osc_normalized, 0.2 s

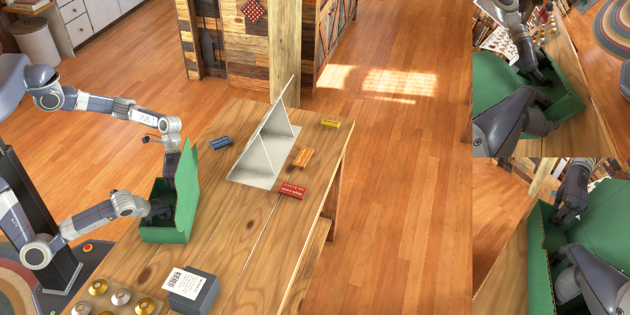R 523 -41 18, 1 -1 -100, 48 88 0, 46, tips 16 16 125, 24 76 126, 7 77 125, -10 40 66, -22 39 60. L 536 117 44, 9 2 -100, -9 100 1, 8, tips 15 -33 126, 24 -56 125, 5 -56 124, -10 -44 56, -22 -42 51. Base. Camera 1071 -938 1169, -19 73 -66, 98 18 -9

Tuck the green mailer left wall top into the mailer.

[0.000, 0.003, 0.000, 0.000, 0.000, 0.000, 0.05, 0.000, 0.000, 0.000, 0.003, 0.006, -0.002, 0.000, 0.000, 0.000, 0.000, 0.000, 0.000, 0.000, 0.000, 0.000, 0.000, 0.002, 0.051, 0.000, 0.000, 0.000, 0.65, 0.005, 0.033, -0.001, -0.001, -0.024, 0.000, 0.000, -0.031, 0.002, 0.000, 0.004, 0.010, -0.004, 0.000, 0.009, 0.000, 0.000, 0.000]
